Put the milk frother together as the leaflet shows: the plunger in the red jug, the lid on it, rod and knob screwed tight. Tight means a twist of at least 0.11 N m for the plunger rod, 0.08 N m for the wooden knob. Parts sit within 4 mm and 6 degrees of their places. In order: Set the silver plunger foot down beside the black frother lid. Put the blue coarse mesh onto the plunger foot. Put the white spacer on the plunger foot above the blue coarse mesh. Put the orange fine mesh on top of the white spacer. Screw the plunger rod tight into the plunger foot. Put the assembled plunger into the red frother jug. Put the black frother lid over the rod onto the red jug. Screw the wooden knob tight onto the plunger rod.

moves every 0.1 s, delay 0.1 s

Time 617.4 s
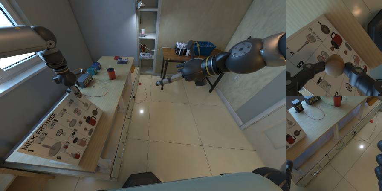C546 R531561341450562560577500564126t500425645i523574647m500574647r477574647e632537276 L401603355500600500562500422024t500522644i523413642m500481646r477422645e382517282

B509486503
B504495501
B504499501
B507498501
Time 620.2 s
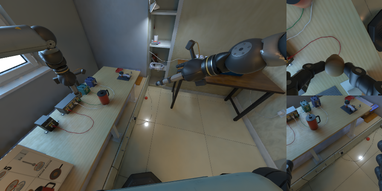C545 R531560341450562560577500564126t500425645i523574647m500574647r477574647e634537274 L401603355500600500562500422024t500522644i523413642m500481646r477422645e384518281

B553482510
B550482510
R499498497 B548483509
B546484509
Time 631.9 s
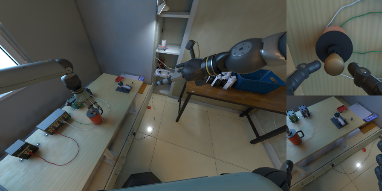C545 R531560341450562560577500564126t500425645i523574647m500574647r477574647e635536278 L404635356500600500409500540041t500531645i523398629m500472647r477401632e380540289

L501498499501448499500e501503502
L500500498500448500500e502500502
L500500499500448500500
L500499499500448499500e503497502
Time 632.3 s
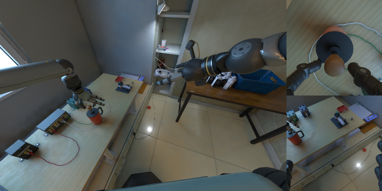C545 R531560341450562560577500564126t500425645i523574647m500574647r477574647e635537278 L404635356499600500407499464041t500531645i523398629m500472647r477398629e380540290

L499499498500448499500
L500498499500448500500e502500502
L500500499500447500500e503500503
L500499499501447500500
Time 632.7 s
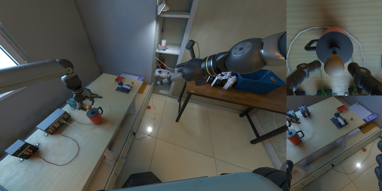C545 R531560341450562560577500564126t500425645i523574647m500574647r477574647e635537278 L404635356499600500460499408041t500531645i523398629m500472647r477398629e381540290

L500499499501448499500e501500501
L500500498500448499500
L500499499500452499500e502504503
L500500498500470500500
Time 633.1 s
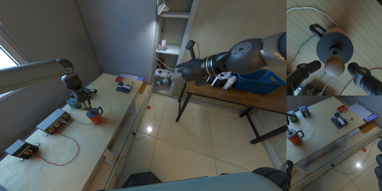C545 R531560341450562560577500564126t500425645i523574647m500574647r477574647e635537278 L404636356500600499536500407041t500531645i523398629m500472647r477398629e381540290

L500499499500489500500
hold
L500499499
Lt500498500m500502500
L500498499501501500500t500494500m500506500
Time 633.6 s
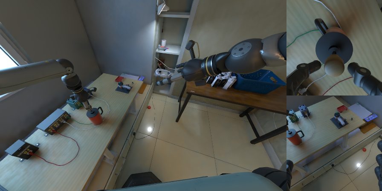C545 R531561341450562560577500564126t500425645i523574647m500574647r477574647e635537278 L404636356500600499553499415041t500530645i523398629m500472647r477398629e381541290

L500497499t500491500m500509500
Lm500506500
Lt500494500m500506500
L500501499t500498499m500503499
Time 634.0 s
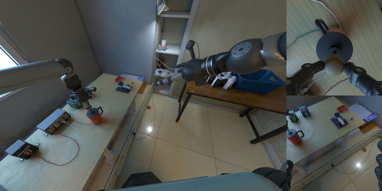C545 R531560341450562560577500564126t500425645i523574647m500574647r477574647e635537278 L404635356500600500552500415027t500523645i523398629m500478647r477398629e380541289

L500503499500504500500t500492497i500502502m500513495r500503502
L500503499500522500500t500485494i500506505m500524490r500505504
L500503499500540501500t500481492m500529487r500506505
L500503498500549501500i500506505r500506505e504492502
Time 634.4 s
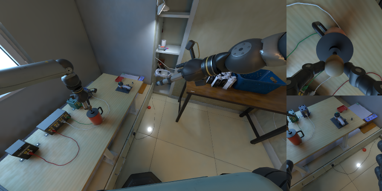C545 R531561341450562560577500564126t500425645i523574647m500574647r477574647e635537278 L404636356500600500532500405024t500522645i523401632m500480646r477401632e380541290

L499503498500551500500i500506505r500506505
L499502499500553500500i500507505r500507505
L499502499500553500500i500507505r500507504e505491502
L500502499500553501500i500506504r500507504
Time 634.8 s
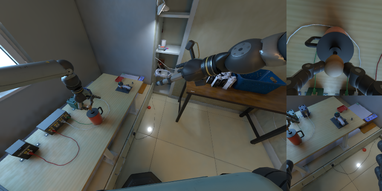C545 R531561341450562560577500564126t500425645i523574647m500574647r477574647e635537278 L404636356500600501457501410023t500521644i523409638m500480646r477409638e381537290

L500502498500553501500i500506503r500507504e504498503
L500502498499553501500i500504502r500506504
L499502498499552500500i500504502r500506503e502503503
L499502499500552500500i500505502r500507503
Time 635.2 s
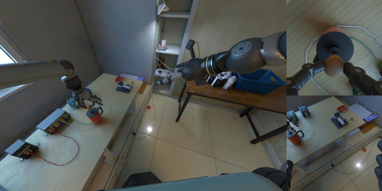C545 R531560341450562560577500564126t500425645i523574647m500574647r477574647e635537278 L404635356500600500406500467023t500522644i523415642m500480646r477417642e383534290

L499502499500552500500e501503502
L500502498500552501500i500504502
L500502498500552501500i500503501e502503503
L500502499500552501500
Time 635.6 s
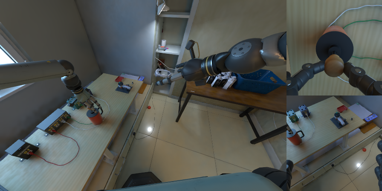C545 R531560341450562560577500564126t500425645i523574647m500574647r477574647e635537278 L404636356501600500409501542023t500521644i523420644m500480646r477422645e383534290

L500502499500553501500e503501503
L500502498500552501500e501504502
L500502498500552500500
L500502499500552500500e501503502
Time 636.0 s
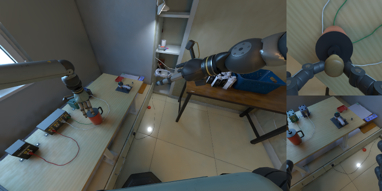C545 R531560341450562560577500564126t500425645i523574647m500574647r477574647e635537278 L404636356500600499466501594023t500522644i523422645m500480646r477422645e383534291

L500502499500552501500
L500502498500552501500e501501501
L500502498500552501500
L500502498500552500500e500504501
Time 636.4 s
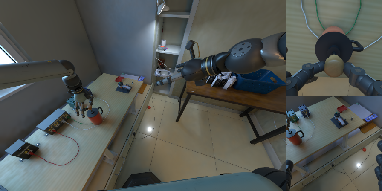C545 R531560341450562560577500564126t500425645i523574647m500574647r477574647e635537278 L404636356500600499541501591023t500522644i523422645m500480646r477422645e383534291

L500502498500553500500
L500502498500553500500e499505501
L500502498500553500500
L500502498500552500500
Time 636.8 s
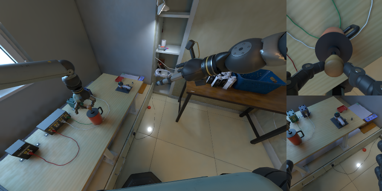C545 R531560341450562560577500564126t500425645i523574647m500574647r477574647e635537278 L404636356500600500594500535023t500521644i523422645m500480646r477422645e383535291

L500502498500549501500
L500502498500531500500
hold
hold
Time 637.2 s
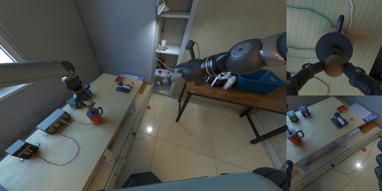C545 R531561341450562560577500564126t500425645i523574647m500574647r477574647e635537278 L404636356500600500598500479023t500521644i523422645m500480646r477422645e383532291

L500502499500500500500
Lt500486496m500522492
L500499498t500495499m500508498
L500497498t500501500m500500501
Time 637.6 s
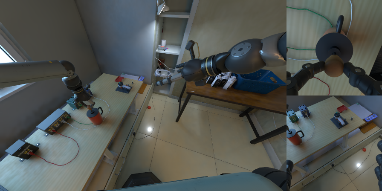C545 R531561341450562560577500564126t500425645i523574647m500574647r477574647e635537278 L404636356499600500598501479024t500522644i523422645m500480646r477422645e384532291

L501497498500499499500m500499500
L501498498500496499500t500500499
L500498498500479500500t500501499m500500499
L500499499500460500500t500503500i500498499m500498499r500498499
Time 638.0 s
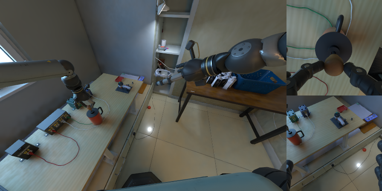C545 R531561341450562560577500564126t500425645i523574647m500574647r477574647e635537278 L404635356500600500599500486028t500523644i523422645m500478647r477422645e383532290

L500500499500450499500t500507500i500491496m500494499r500491496
L499500499500448499500t500505501i500487493m500493500r500484491
L499499499500448500500t500504501i500486492m500496501r500486492
L500499498500449500500i500487491r500488492
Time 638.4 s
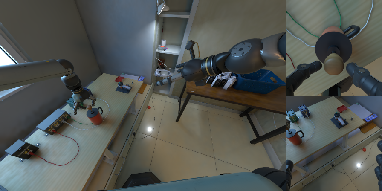C545 R531561341450562560577500564126t500425645i523574647m500574647r477574647e635537278 L404635356500600500582500557038t500528645i523413640m500472646r477411639e382536290

L501499498500449500500i500489492r500491493e500506501
L500500499500449500500t500501500i500492494r500492494
L500499500500448500500i500495496e502502502
L500499499501448499500i500497498
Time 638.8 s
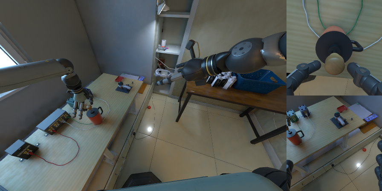C545 R531560341450562560577500564126t500425645i523574647m500574647r477574647e635536278 L404635356500600500519500598040t500530645i523399631m500471647r477399631e381539290

L500499499501449499500r500499499e501499501
L500500498500449500500e503496502
L501499499500448500500
L500499499500448499500e502500502
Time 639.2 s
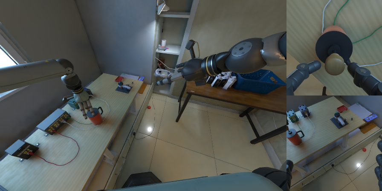C545 R531560341450562560577500564126t500425645i523574647m500574647r477574647e635536278 L404635356500600500445500583041t500530645i523397629m500471647r477398629e381539290

L500499499500448499500
L500499499500448499500e502500502
L499500498500448499500e502500502
L500499498500448500500
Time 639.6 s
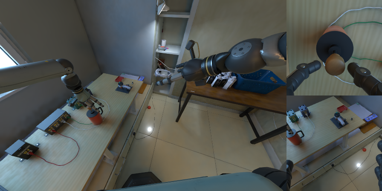C545 R531561341450562560577500564126t500425645i523574647m500574647r477574647e635537278 L404635356500600500402500520041t500530645i523397629m500471647r477397629e381539290

L500499499500448500500e502501502
L500500499500448499500
L500499499500449499500e502500502
L500500498500449500500e503497502
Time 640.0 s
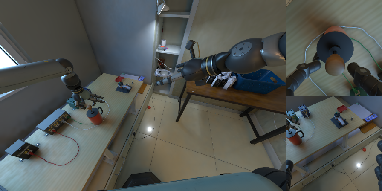C545 R531560341450562560577500564126t500425645i523574647m500574647r477574647e635537278 L404635356500600500417500445041t500530645i523397629m500471647r477397629e380540290

L501498499500449500500
L500499499500449500500e502500502
L499499499501448499500
L500499499501448499500e500503501
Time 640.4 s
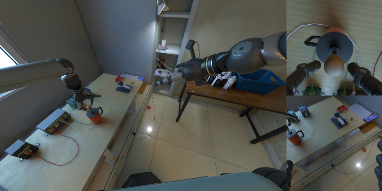C545 R531560341450562560577500564126t500425645i523574647m500574647r477574647e635537278 L404635356500600500479500402041t500530645i523397629m500471647r477397629e381539290

L500500498500448499500e502500502
L501499499500452500500
L501499498500470500500
hold
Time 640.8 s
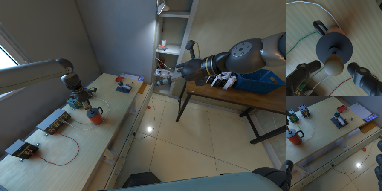C545 R531560341450562560577500564126t500425645i523574647m500574647r477574647e635537278 L404635356500600500549500413041t500530645i523397629m500471647r477397629e380540290

L499499499
hold
L500499499500500500500t500498500m500502500
L500500500t500494500m500506500
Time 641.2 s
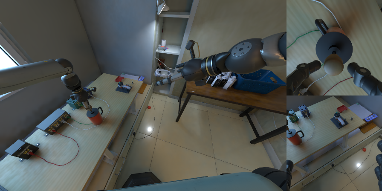C545 R531560341450562560577500564126t500425645i523574647m500574647r477574647e635537278 L404635356500600500552500415041t500530645i523397629m500472647r477397629e380541289

L499500500t500491500m500509500
L499500500500501500500m500506500
Lt500495500m500506500
L500501498500501500500t500497499m500506498
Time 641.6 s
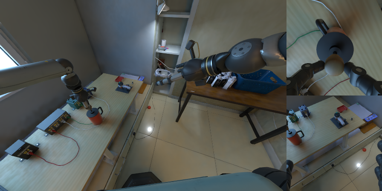C545 R531560341450562560577500564126t500425645i523574647m500574647r477574647e635537278 L404635356500600500552500414027t500523645i523397629m500478647r477397629e380541290

L500502498500504500500t500490497i500503502m500517494r500504504e503497502
L499503499500521500500t500483493i500506505m500526488r500506505
L500503499500540501500t500481492i500506505m500528487r500506505
L500503499500549501500t500480492i500506505r500506505
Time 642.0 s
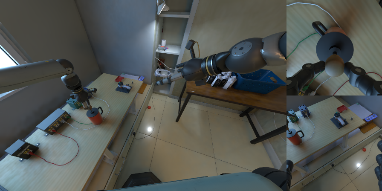C545 R531560341450562560577500564126t500425645i523574647m500574647r477574647e635536278 L404636356500600500532500405024t500522645i523401632m500480646r477402633e381539290

L499503499500552500500t500481493i500506505m500528488r500506505e505492503
L499503499500552500500i500507505r500507505
L499503498500553501500i500507505
L499503498500553501500
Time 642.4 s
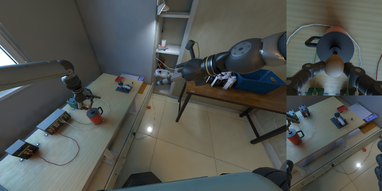C545 R531560341450562560577500564126t500425645i523574647m500574647r477574647e635537278 L404636357500600500457500410023t500522644i523409638m500480646r477409639e382536291

L499502499500553500500i500504503r500504503e502500502
L499502499499551500500i500502501r500505503
L499503498500552501500i500501500r500503502e502503503
L500503498500552501500i500499499r500500499e500504501
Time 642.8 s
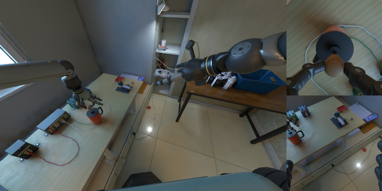C545 R531560341450562560577500564126t500425645i523574647m500574647r477574647e635537278 L404636357500600500406500466023t500522644i523414642m500480646r477414642e383534291

L499503498500553501500r500501500
L499502499500552501500e503500503
L499502499500552501500r500505503e501503502
L499503499500553501500
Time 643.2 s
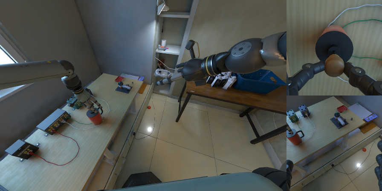C545 R531560341450562560577500564126t500425645i523574647m500574647r477574647e635537278 L404636356500600500409500542023t500522644i523416643m500480646r477415642e383534291

L499503499500553501500e501504502
L500503498500552501500
L499503498500552501500e501506503
L499502499500552501500
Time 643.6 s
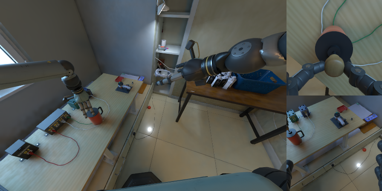C545 R531560341450562560577500564126t500425645i523574647m500574647r477574647e635537278 L404636356500600500466500594023t500522644i523416643m500480646r477419644e383534291

L499502499500552500500e501503502
L500503499500552500500
L499503499500552501500e501504502
L500502499500552501500
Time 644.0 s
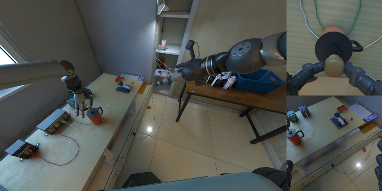C545 R531560341450562560577500564126t500425645i523574647m500574647r477574647e635537278 L404636356500600500542500591023t500522644i523416643m500480646r477419645e383535291

L500502499500552500500e501501501
L499503499500553500500
L499503498500553500500e500503501
L500502498500552500500e499506501
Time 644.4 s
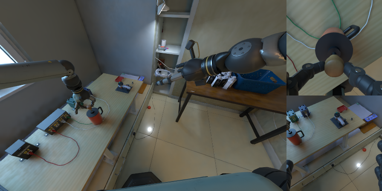C545 R531560341450562560577500564126t500425645i523574647m500574647r477574647e635537278 L403636356500600500594500534023t500522644i523416643m500480646r477419645e383534291

L500502499500548500500
L499503499500531500500
hold
L500502498500502500500
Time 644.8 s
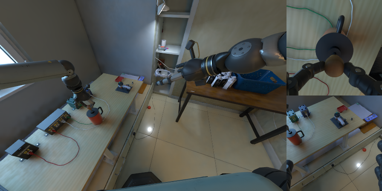C545 R531560341450562560577500564126t500425645i523574647m500574647r477574647e635537278 L403636356500600500598500479023t500522644i523416643m500480646r477419645e383534291

hold
Lt500486495i500496498m500522492
L500499498t500495499i500499499m500508498
L501497498t500501500i500501500m500500501
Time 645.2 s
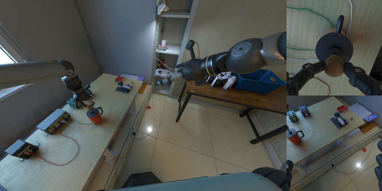C545 R531560341450562560577500564126t500425645i523574647m500574647r477574647e635537278 L404636356500600500598500479024t500522645i523415642m500480646r477419645e383534291

L501497499500499500500m500499500
L500498499500496500500
L500498498500478500500t500501499i500498499m500500499
L500499498500459500500t500503499i500496498m500497499r500496498
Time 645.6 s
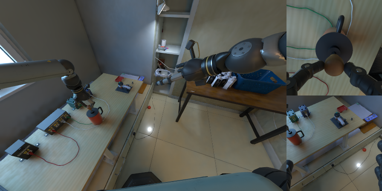C545 R531560341450562560577500564126t500425645i523574647m500574647r477574647e635536278 L404635356500600500599500485028t500524645i523417643m500478647r477419645e383534290

L500500499501450500500t500507500i500491495m500493500r500490494
L500500499501449500500i500488492r500485490
L500499499500449499500m500496500r500486490e499508501
L500499499500448499500i500493494r500489492
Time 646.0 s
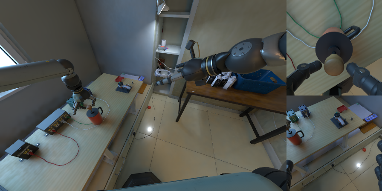C545 R531560341450562560577500564126t500425645i523574647m500574647r477574647e635537278 L404635356500600500583500556039t500529644i523406637m500472646r477408638e381538290

L500499499500448500500t500501500i500494495r500492494e501505502
L500499499500449500500i500494495e502500502
L500499499500448499500r500498498
L500499499500447499500e502500502
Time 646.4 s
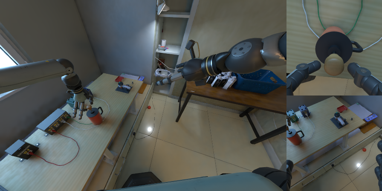C545 R531560341450562560577500564126t500425645i523574647m500574647r477574647e635537278 L404635356500600500519500598041t500530645i523399630m500471646r477398630e381540290

L500500498500448500500r500499499
L500499499500449500500r500497497e502501502
L500500498500448500500e502500502
L500499499501448500500e501500501
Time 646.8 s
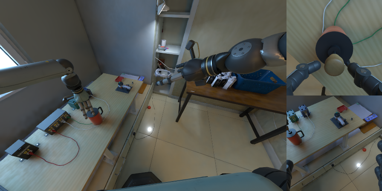C545 R531560341450562560577500564126t500425645i523574647m500574647r477574647e635537278 L404636356500600499444501583041t500530645i523398630m500471646r477400631e381540290

L500499499500448499500e502497501
L500499498500449499500
L500499499500449500500e501504502
L500500499500448500500e502500502
